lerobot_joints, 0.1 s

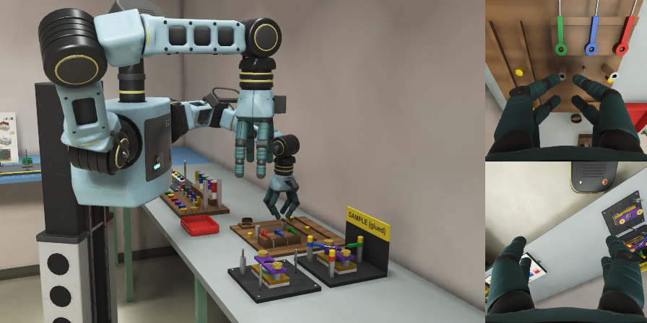R joints -10 132 32 109 -45 90 125, 389 -270 381, 0 0 -100, 0 100 0, 112, tips 19 -66 131, 19 66 131, -19 66 131, -19 -66 131. L joints 101 82 -117 115 -98 79 -114, 384 383 85, -5 8 -100, -85 -52 0, 18, tips 19 17 131, 19 -17 131, -19 -16 131, -19 16 131. Torso joints 663. Base. Camera 509 -1156 566, -16 97 -20, 99 16 1
{"right_j1.pos": -9.8, "right_j2.pos": 132.2, "right_j3.pos": 31.6, "right_j4.pos": 109.0, "right_j5.pos": -45.2, "right_j6.pos": 90.5, "right_j7.pos": 125.0, "right_grip.pos": 100, "right_thumb_x.pos": 18.6, "right_thumb_y.pos": -65.9, "right_thumb_z.pos": 131.2, "right_index_x.pos": 18.6, "right_index_y.pos": 65.7, "right_index_z.pos": 131.2, "right_middle_x.pos": -18.6, "right_middle_y.pos": 65.7, "right_middle_z.pos": 131.2, "right_ring_x.pos": -18.6, "right_ring_y.pos": -65.7, "right_ring_z.pos": 131.2, "left_j1.pos": 100.5, "left_j2.pos": 81.8, "left_j3.pos": -117.0, "left_j4.pos": 115.2, "left_j5.pos": -98.2, "left_j6.pos": 79.4, "left_j7.pos": -114.2, "left_grip.pos": 16, "left_thumb_x.pos": 18.6, "left_thumb_y.pos": 16.9, "left_thumb_z.pos": 131.1, "left_index_x.pos": 18.6, "left_index_y.pos": -16.9, "left_index_z.pos": 131.2, "left_middle_x.pos": -18.6, "left_middle_y.pos": -16.2, "left_middle_z.pos": 130.9, "left_ring_x.pos": -18.6, "left_ring_y.pos": 16.5, "left_ring_z.pos": 131.1, "t1.pos": 663.2, "forward.pos": 0.0, "left.pos": 0.0, "turn_left.pos": 0.0}

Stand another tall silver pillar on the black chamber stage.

{"right_j1.pos": -9.8, "right_j2.pos": 132.2, "right_j3.pos": 31.5, "right_j4.pos": 109.0, "right_j5.pos": -45.2, "right_j6.pos": 90.5, "right_j7.pos": 125.0, "right_grip.pos": 100, "right_thumb_x.pos": 18.6, "right_thumb_y.pos": -65.8, "right_thumb_z.pos": 131.2, "right_index_x.pos": 18.6, "right_index_y.pos": 65.7, "right_index_z.pos": 131.2, "right_middle_x.pos": -18.6, "right_middle_y.pos": 65.7, "right_middle_z.pos": 131.2, "right_ring_x.pos": -18.6, "right_ring_y.pos": -65.7, "right_ring_z.pos": 131.2, "left_j1.pos": 100.2, "left_j2.pos": 82.3, "left_j3.pos": -116.9, "left_j4.pos": 113.6, "left_j5.pos": -98.5, "left_j6.pos": 79.2, "left_j7.pos": -115.6, "left_grip.pos": 15, "left_thumb_x.pos": 18.6, "left_thumb_y.pos": 16.9, "left_thumb_z.pos": 131.1, "left_index_x.pos": 18.6, "left_index_y.pos": -16.6, "left_index_z.pos": 131.3, "left_middle_x.pos": -18.6, "left_middle_y.pos": -16.1, "left_middle_z.pos": 131.1, "left_ring_x.pos": -18.6, "left_ring_y.pos": 16.0, "left_ring_z.pos": 130.4, "t1.pos": 663.2, "forward.pos": -0.3, "left.pos": 0.1, "turn_left.pos": 0.0}
